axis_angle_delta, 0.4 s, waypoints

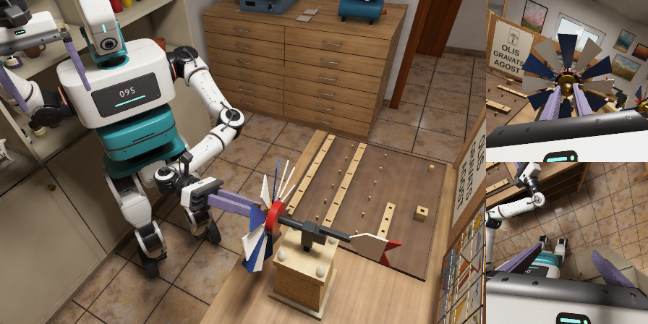R 331 -172 516, 0 0 -100, 0 -100 0, 128. L 694 120 266, 84 54 3, 45 -73 51, 30. Base. Camera 1122 -105 888, -65 32 -69, 51 86 -8

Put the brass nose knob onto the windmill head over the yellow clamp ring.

right position: 0.0 0.0 0.0
left position: 0.3 0.2 0.2; rotation: 0.77 -0.47 0.42 1.2; gripper: 0.0
